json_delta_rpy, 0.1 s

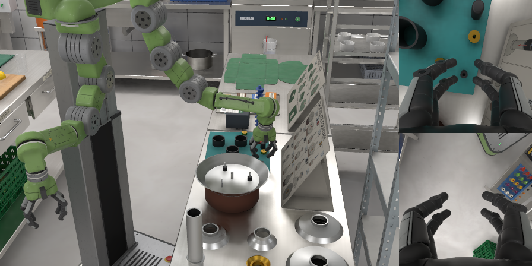R 173 -546 197, 0 0 -100, 53 85 0, 60, tips 18 -38 147, 18 38 147, -18 38 147, -18 -38 147. L 525 321 59, -13 22 -97, 86 52 0, 29, tips 18 22 147, 18 -23 147, -18 -23 147, -18 22 146. Base. Camera 1198 -1354 1149, -44 76 -48, 87 49 -3

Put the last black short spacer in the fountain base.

{"left": {"position": {"x": -1.0, "y": -0.3, "z": -4.2}, "thumb": {"thumb_x": 0.0, "thumb_y": -1.7, "thumb_z": 0.0}}}
